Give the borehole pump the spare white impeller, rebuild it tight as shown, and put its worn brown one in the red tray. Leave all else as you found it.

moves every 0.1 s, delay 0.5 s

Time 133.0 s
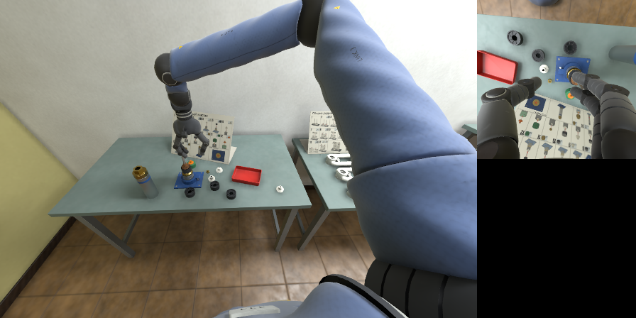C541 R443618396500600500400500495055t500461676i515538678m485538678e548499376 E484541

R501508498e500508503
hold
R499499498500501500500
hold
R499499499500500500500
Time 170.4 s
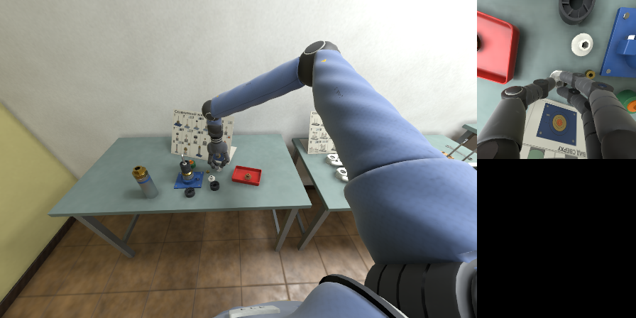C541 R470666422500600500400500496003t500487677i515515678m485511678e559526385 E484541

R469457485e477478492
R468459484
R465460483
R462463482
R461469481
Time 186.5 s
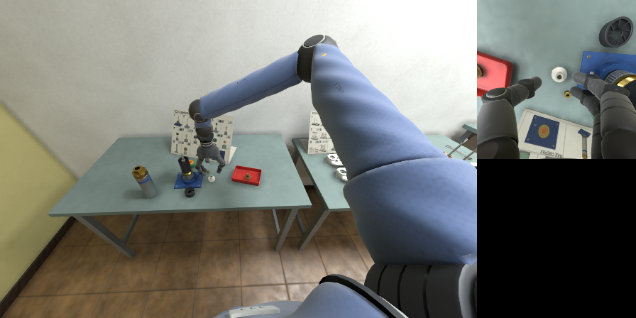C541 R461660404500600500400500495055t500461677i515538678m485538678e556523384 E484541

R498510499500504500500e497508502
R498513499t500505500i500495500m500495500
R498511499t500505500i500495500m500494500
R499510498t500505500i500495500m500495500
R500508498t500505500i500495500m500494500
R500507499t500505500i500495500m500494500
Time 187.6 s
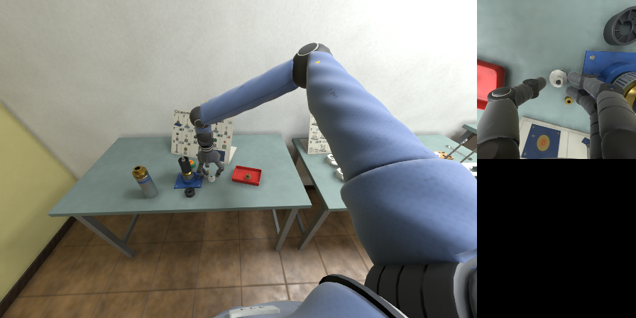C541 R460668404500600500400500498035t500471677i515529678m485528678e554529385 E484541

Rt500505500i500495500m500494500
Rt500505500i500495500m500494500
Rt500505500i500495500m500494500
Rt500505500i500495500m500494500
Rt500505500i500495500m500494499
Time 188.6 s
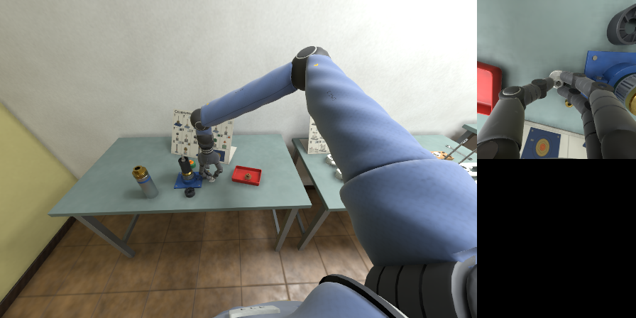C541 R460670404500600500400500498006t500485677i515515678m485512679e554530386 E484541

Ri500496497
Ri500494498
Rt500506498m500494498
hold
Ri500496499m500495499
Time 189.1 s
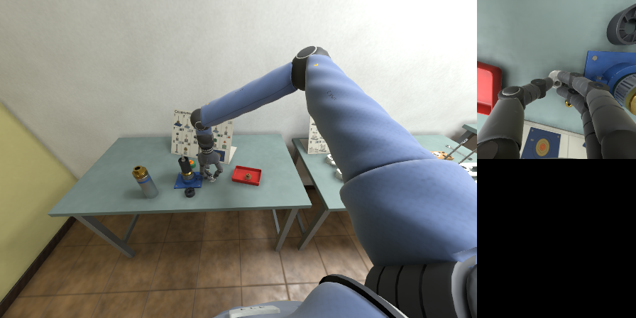C541 R460670404500600500400500498005t500483677i515511679m485511678e554530386 E484541

hold
R499497499
R500493499
R499485499
R496469499e502481496
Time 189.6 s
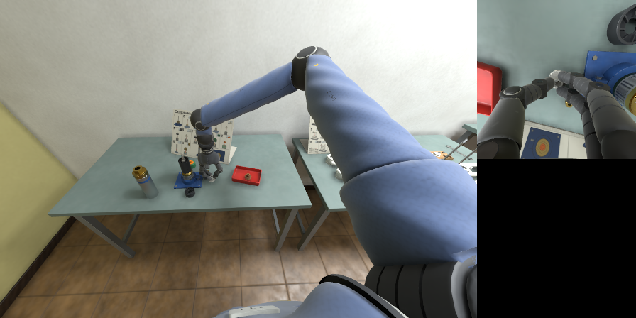C541 R460670404500600500400500498003t500485677i515511678m485510678e554530386 E484541

R493455499e500473494
R487449497500499500500e496472493
R482449497e491474493
R477450498t500508497i500494497m500494497e485474492
R473451499m500493497e480474491
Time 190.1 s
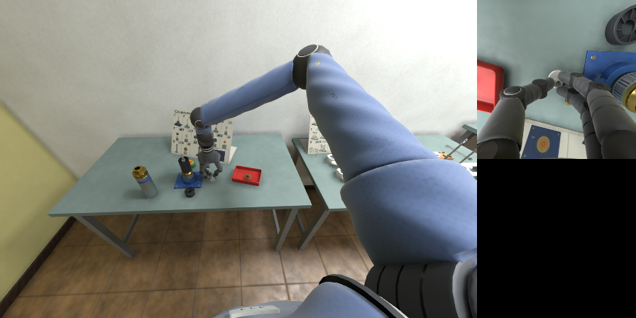C541 R460667404500600500400500498003t500485677i515512679m485510679e554528385 E484541

R470454498500499499500t500509497
R467454497t500508497i500495498m500495498
R465458496500499500500t500507497i500496498
R464464497t500506498
R470480498i500495498e470492493
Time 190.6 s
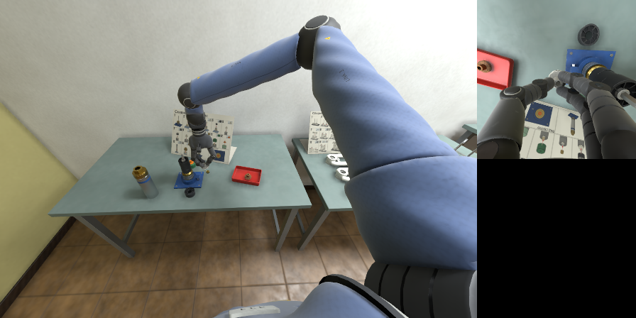C541 R453641404499600500400499497003t500485677i515512678m485510678e552512381 E484541

R476495498
R487503499
R496504499
R500502499
hold
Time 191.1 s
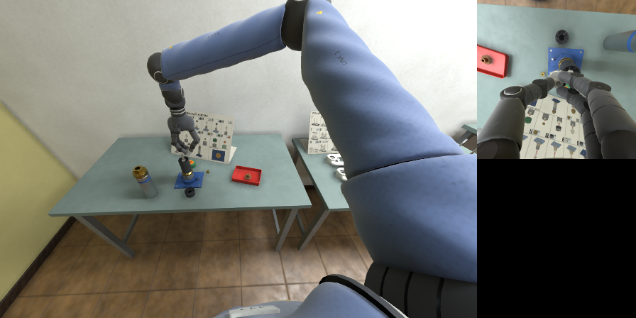C541 R435618403500600500400500496003t500486677i515512678m485510678e538501376 E484541

hold
hold
hold
hold
R499500499500499500500
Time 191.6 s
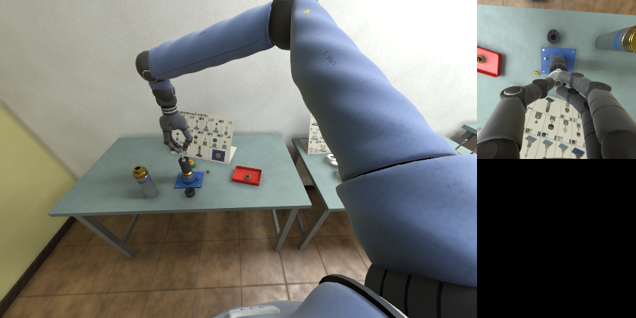C541 R429618403500600500400500496003t500485677i515512678m485510678e531501375 E484541

R498502499
R497503499500499500500
R498503499
R499503499
R500504499
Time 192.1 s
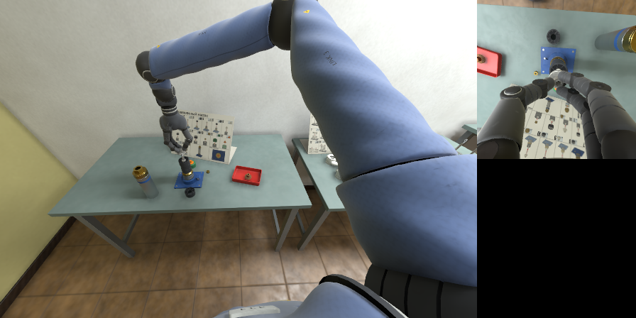C541 R429618403500600500400500496003t500485677i515512678m485510678e531501375 E484541

R500504498
R500503498
R499503499
R499504499
R499504499
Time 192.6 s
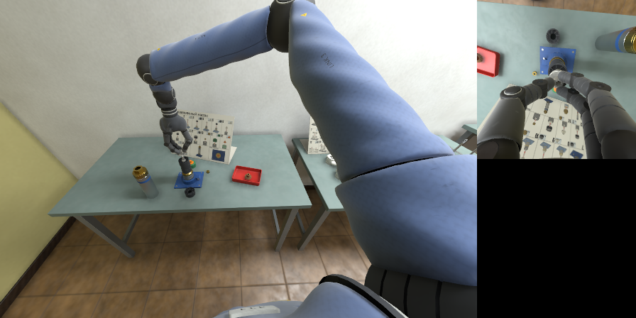C541 R428621403500600500400500494003t500485677i515512678m485510678e531502375 E484541

R500503499
R500503498i500496499
R500504498
R499503499
R499500499
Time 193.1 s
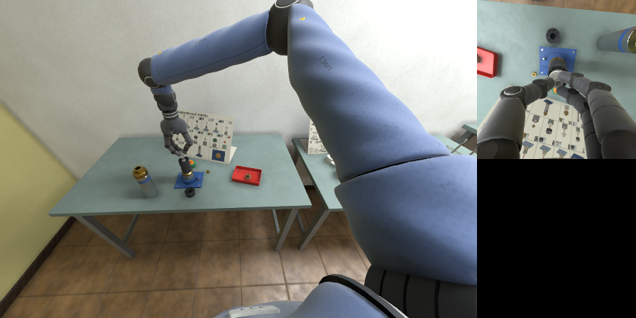C541 R428623403500600500400500494003t500485677i515512678m485510678e531504376 E484541

hold
hold
R499504499
R499510499
R499510499
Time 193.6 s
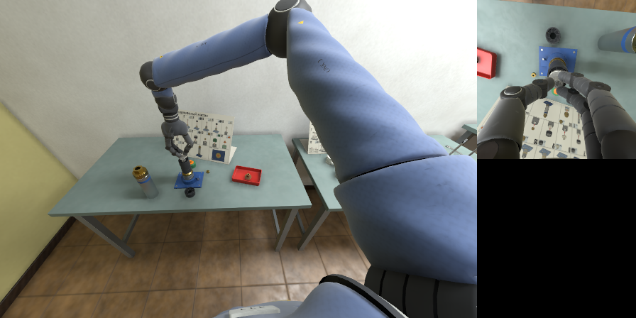C541 R428626403500600500400500494003t500485677i515512678m485510678e530505377 E484541

R499507499
hold
Rt500507497m500494498
R499500499t500508497i500495498
Rt500509496m500493497
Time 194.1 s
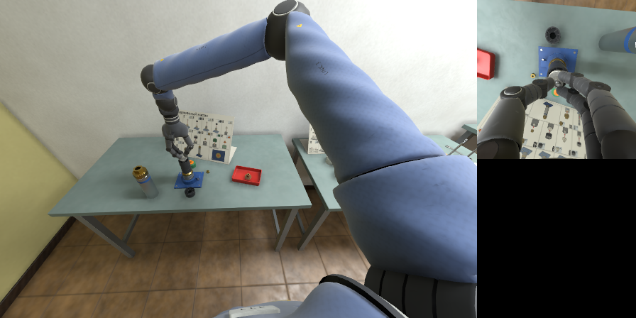C541 R428629403500600500400500494003t500485677i515512678m485510678e530507377 E484541

hold
Rt500506497i500496498m500495498
R499500499500499499500t500502500i500499500m500499500
Rt500499500i500501500m500501500e496499499
R499499498500499500500t500498500i500503500m500503500
R500496498t500497500i500504500m500504500
R500481499t500496500i500506500m500506500
R500467497t500488500i500514500m500516500e501482493
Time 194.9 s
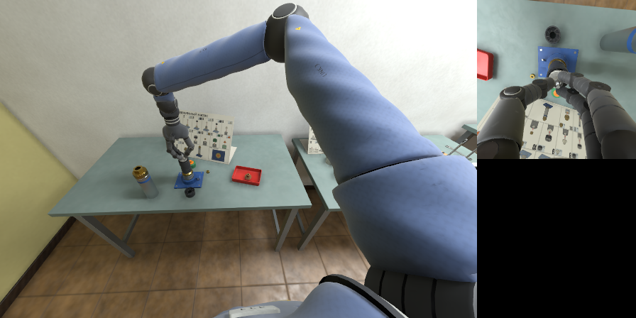C541 R428630403500600500400500494003t500485677i515511678m485510678e530508378 E484541

R501463492t500482500i500520500m500522500e503479492
R503472485t500476499i500524500m500526500e505485495
R505494476i500519500m500519500e507497500
R506516469500501500500i500511500e507509505
R507532469
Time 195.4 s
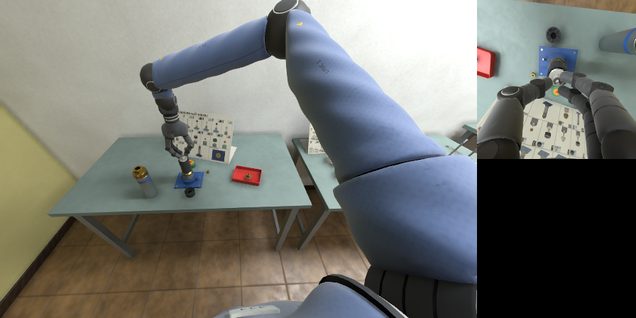C541 R428625403500600500400500493013t500480677i515517678m485515678e530506376 E484541

R507540471t500499500
R506544474
R504546477e496530510
R503548482500501500500e495530509
R503548486e493531508
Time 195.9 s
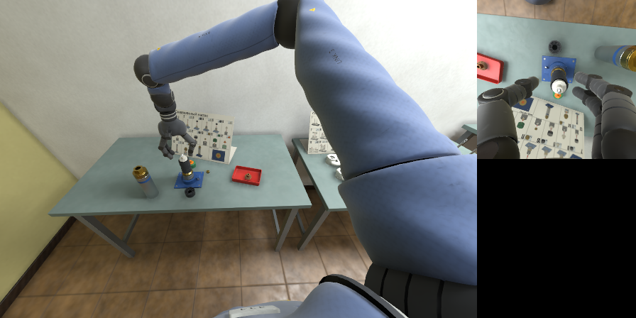C541 R431621392500600501400500494066t500455676i515543678m485543678e534500375 E484541

R501542491e494529507
R501533495500500500500e495525506
R500518497e498516504
R500506498e501507502
R500501499
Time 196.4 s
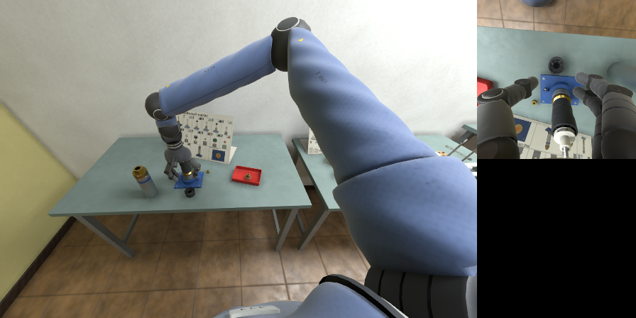C541 R434647380500600500400500495067t500454676i515544678m485544678e534514380 E484541

hold
hold
hold
hold
R500512499t500505500i500495500m500495500
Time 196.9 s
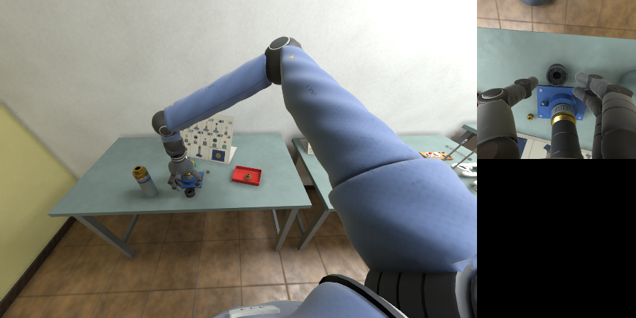C541 R435660378500600500400500495067t500454676i515544678m485544678e532524383 E484541

R500525498
R500527498t500505500i500495500m500495500
R500520500t500505500i500495500m500495500e496514502
R500511499t500505500i500495500m500495500
Rt500505500i500495500m500495500
Rt500505500i500494500m500495500
Rt500505500i500494500m500495500
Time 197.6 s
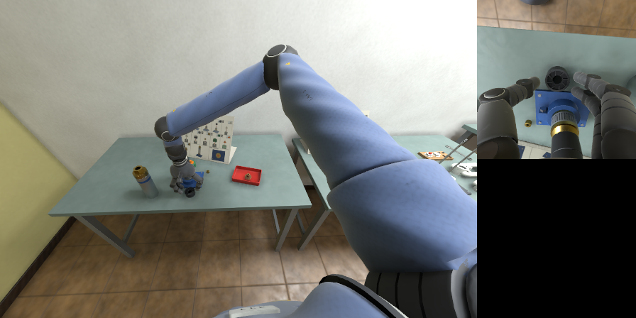C541 R435667378500600500400500495059t500458676i515540678m485540678e531528383 E484541

Rt500499500i500494500m500499500
Rt500503499i500498499m500498499
Rt500508498i500495498m500495498
R499498499t500513497i500493498m500492498
R499493499i500492498m500492498
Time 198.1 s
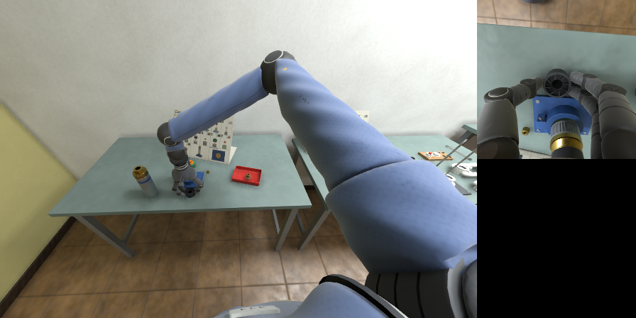C541 R435672378500600500400500495046t500465677i515533678m485534678e530532384 E484541

R499485499t500512497i500491498m500491498
R500473499
R499461500e506477496
R499454502e505472494
R498452503e505470493
R497452505e505473493
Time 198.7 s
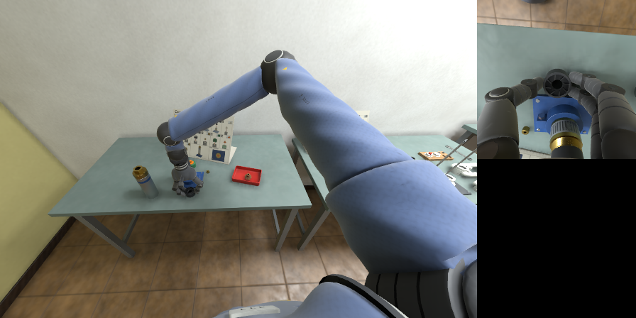C541 R435671378500600500400500495044t500466676i515532678m485532678e530531384 E484541

R497453508e504475493
R497454511e502475492
R495455513e501477492
R494457518e499479492
R493460523e496481492
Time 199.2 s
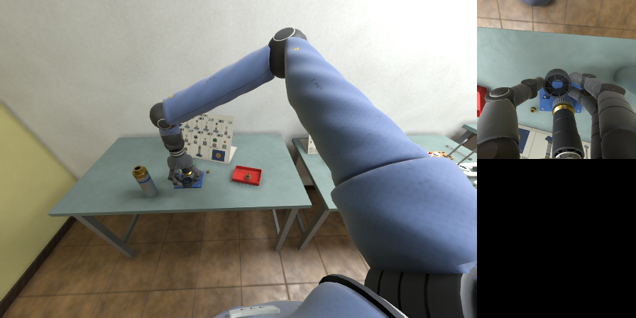C541 R435650379499600501400500495043t500466676i515532678m485532678e534518381 E484541

R491467528e491486493
R490477531e487493495
R491494527500501500500e486503499
R494509520e488510502
R497520510500500500500
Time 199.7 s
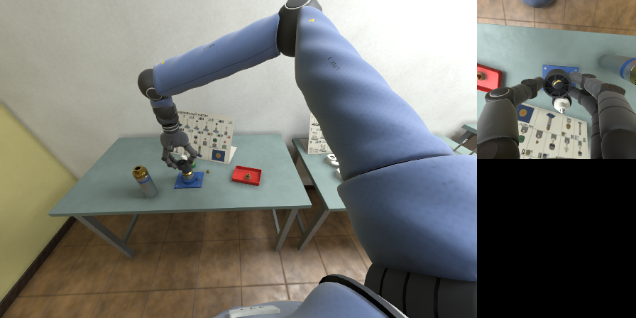C541 R433626387500600500400500495043t500466676i515532678m485532678e536503377 E484541

R499522502
R500513499
hold
hold
R499499498
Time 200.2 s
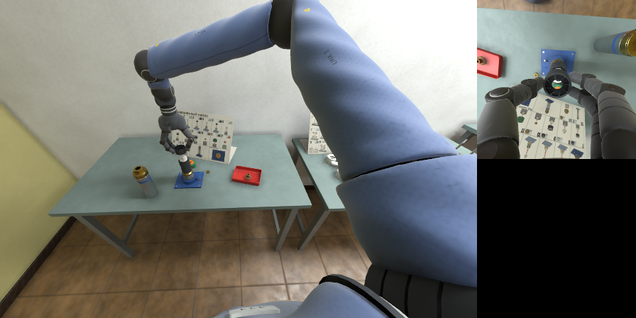C541 R429618402500600499400500496043t500466676i515532678m485532678e531501375 E484541

R499501498
R498503498501500500500
R498504498
R499503498
R500503499
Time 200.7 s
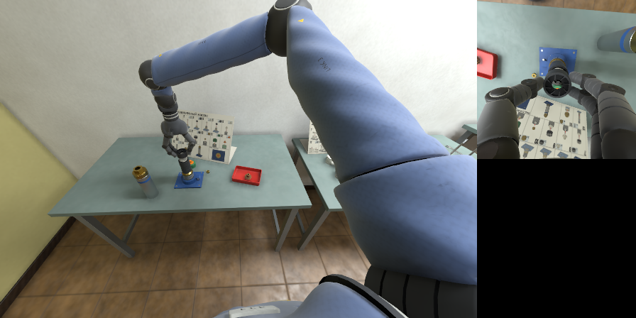C541 R428625403500600500400500495043t500466676i515532678m485532678e530504376 E484541

R500503499
R499504499
R499504499
R499504499
R500503498
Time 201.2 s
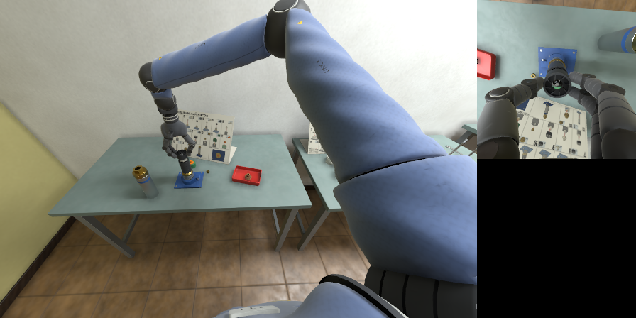C541 R428627402500600500400500495043t500466676i515532678m485532678e530506376 E484541

R500503498
R499503499
R499504499
R499503499
R499501499
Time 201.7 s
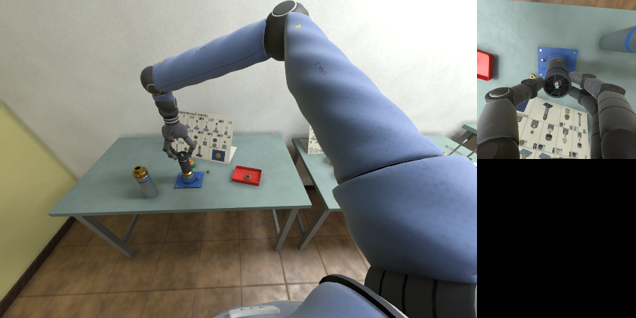C541 R428629403500600500400500495043t500466676i515532678m485532678e530507377 E484541

R500499499
R500499498
hold
hold
R499499499
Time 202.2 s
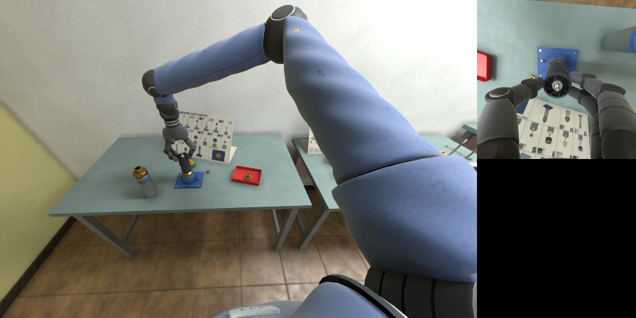C541 R428632403500600500400500495043t500466676i515532678m485532678e529509378 E484541

hold
Rt500510498i500492498m500493499
Rt500504499i500497499m500497499
R499499499500499500500t500499500i500501500m500501500
Rt500498500i500502500m500502500
R499498498500499500500t500497500i500503500m500503500
R500483498t500496500i500504500m500504500
R500464499t500497500m500503500
R505453502500493500500i500503500
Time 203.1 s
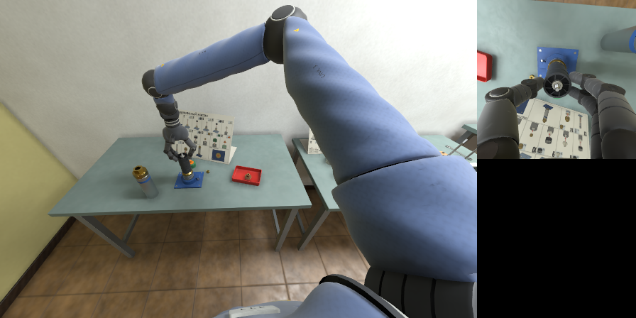C541 R428632403500600500400500495044t500466676i515532678m485533678e529509378 E484541

R510454505500483499500e507469488
R519464512500474499500t500499500e510471488
R526477517500468500500e516478492
R530498520499465500500e517490497
R530515520500464499500e513499501
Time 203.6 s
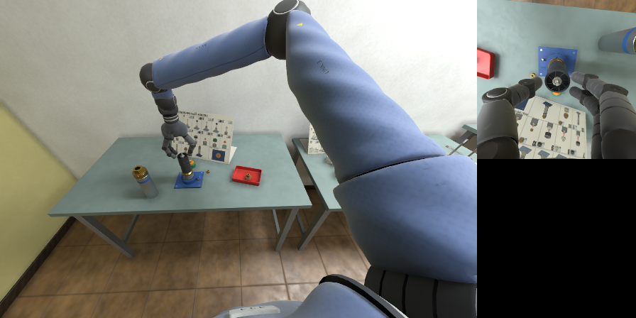C541 R428625402499600500400499494053t500462676i515537678m485537678e531505376 E484541

R524531516500464499500e508508505
R518539512500463500500e503511506
R513544508500464500500
R510545506501464500500e501527513
R507545504501464501500e504537517
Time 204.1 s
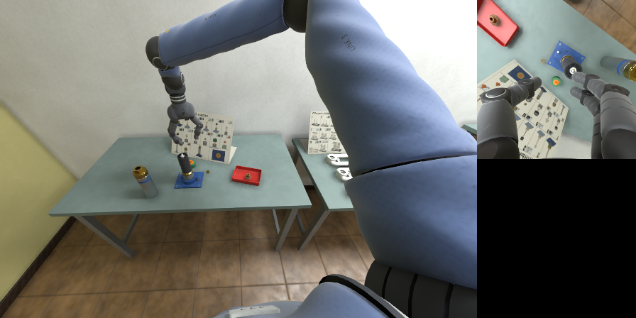C541 R439610411499600500415500447055t500461676i515538678m485538678e539491372 E484541

R506546503500464501500e503539516
R504547502500464500500e499538514
R502545501501465500500e497539513
R500541499501469500500e500539512
R500534499501475501500e500533509
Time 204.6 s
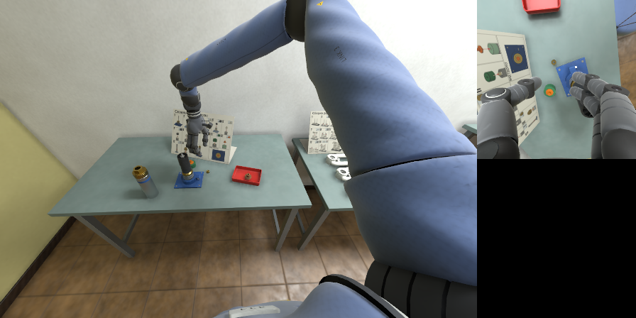C541 R449632417500600500470500405055t500461676i515538678m485538678e541498375 E484541

R500521499501485501500e499520505
R500508499e499512503
R500501498e499504501
Re498504501
hold
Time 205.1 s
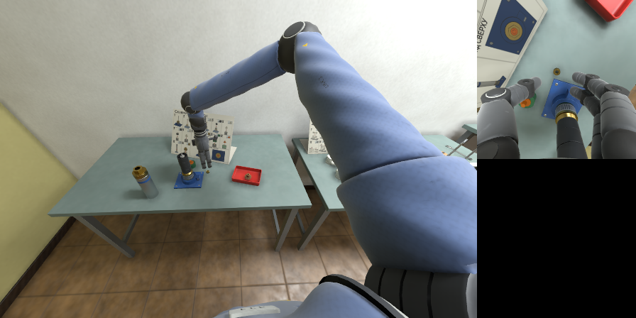C541 R451657419501600500534499406055t500461676i515538678m485538678e541518382 E484541

hold
hold
Rt500506500i500493500m500494500
R499501499t500511500i500488500m500489500
R499504500t500511500i500488500m500489500
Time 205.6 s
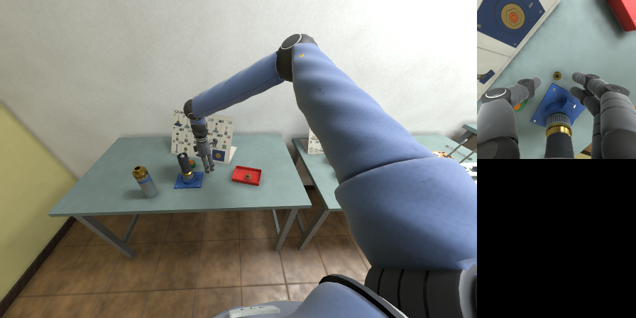C541 R452664419500600500547500412055t500461676i515538678m485538678e542523383 E484541

R500505500t500511500i500488500m500489500
R500504499t500502500i500498500m500499500
R499504499t500501500i500498500m500499500
R499504499t500501500i500498500m500499500
R499504499t500506499i500494499m500495499
R500504499t500504500i500497500m500496500
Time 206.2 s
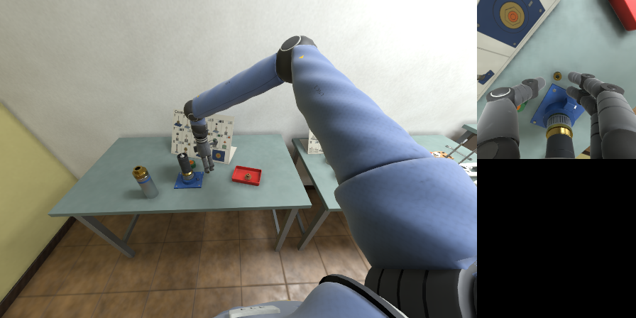C541 R451665419500600500546500411036t500470676i515528678m485529678e541524384 E484541

R500504499t500503499i500497499
R500504499t500500501i500501501m500500501
R499504499t500502500i500498500m500499500
R499505499t500500501i500501500
R499504499m500499500
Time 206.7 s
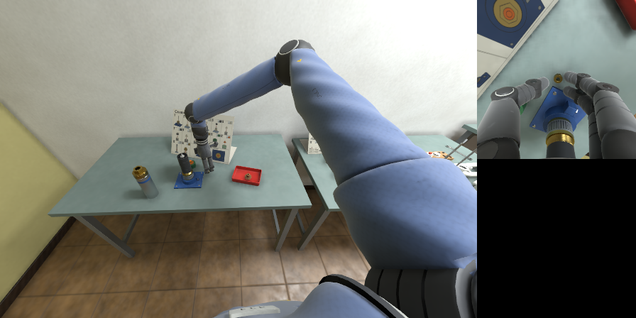C541 R451668419500600500546501411025t500475676i515522678m485524678e541526384 E484541

R499504499
R500504499
R500503499
R500499499
Rt500499500
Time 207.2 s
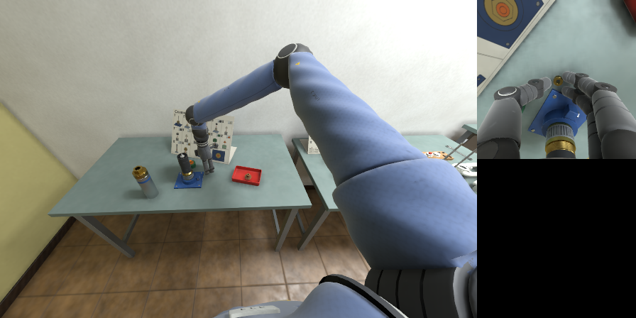C541 R452671419500600500546500411019t500479676i515520678m485521678e540528384 E484541

hold
hold
hold
Rt500499500
Rt500501500i500499500m500499500
Rt500504500i500496500m500495500
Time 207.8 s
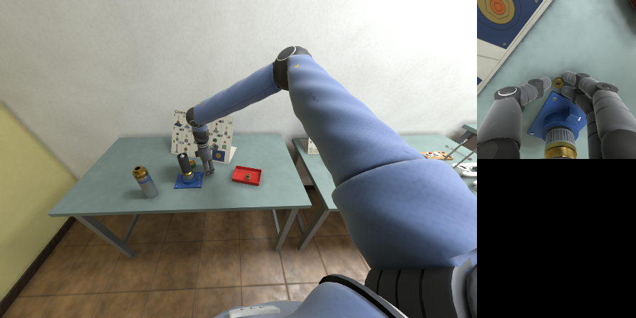C541 R452673419500600500546501411020t500478676i515521678m485521678e540529385 E484541

hold
Rt500504500i500496500m500495500
Rt500504500i500496500m500495500
Rt500504500i500496500m500495500
Rt500504500i500496500m500495500
Rt500499500i500496500m500501500
Ri500495500m500501499
Rt500503499i500499500m500497499
Rt500506498i500499499m500494498
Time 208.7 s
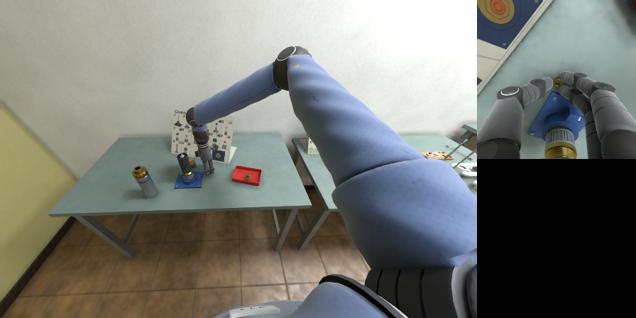C541 R452673419500600500546501411011t500483676i515516678m485515678e540529385 E484541

Rt500509497i500497498m500493498
hold
hold
hold
Ri500496498
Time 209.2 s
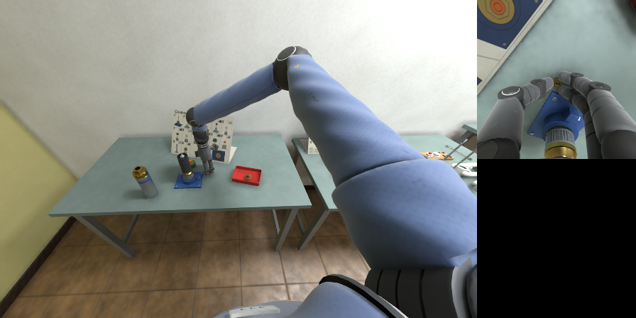C541 R452673419500600500546501411008t500483677i515512678m485514678e540529385 E484541

hold
Rm500494498
hold
Rm500493498
hold
R499495499
R499489499t500508497i500495498
R499475498500493499500
R498460497500482499500
